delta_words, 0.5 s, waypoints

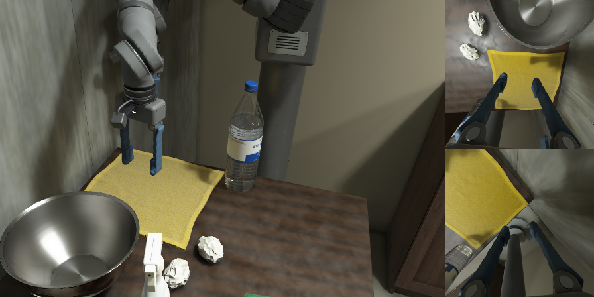R -188 558 1058, -8 100 2, -65 -7 76, 48. L -146 543 756, -2 100 1, -90 -2 43, 59. Camera 1464, 4 55 84, 100 -7 0

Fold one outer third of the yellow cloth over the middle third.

R left 50 down 96 away 4 tipnear 3 cw 3 tipleft 7 close 15 L left 171 down 100 away 10 ccw 11 tipleft 2 close 26
